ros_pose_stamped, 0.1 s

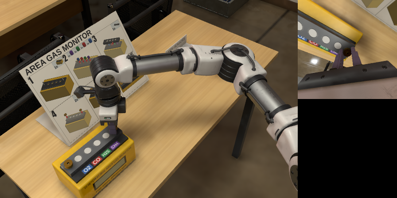R 776 104 140, 1 1 -100, 63 -77 0, 23. Base. Camera 276 502 925, 45 -51 -73, -77 -63 -4
pose: {position: {x: 0.7765, y: 0.1036, z: 0.1399}, orientation: {x: -0.941, y: -0.337, z: -0.006, w: 0.003}}
gripper: {position: 0.0232}
base: {forward: 0.0000, left: 0.0000, turn_left: 0.000}

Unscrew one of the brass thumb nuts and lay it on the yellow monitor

pose: {position: {x: 0.7770, y: 0.1033, z: 0.1398}, orientation: {x: -0.939, y: -0.345, z: -0.008, w: 0.000}}
gripper: {position: 0.0382}
base: {forward: 0.0000, left: 0.0001, turn_left: 0.000}
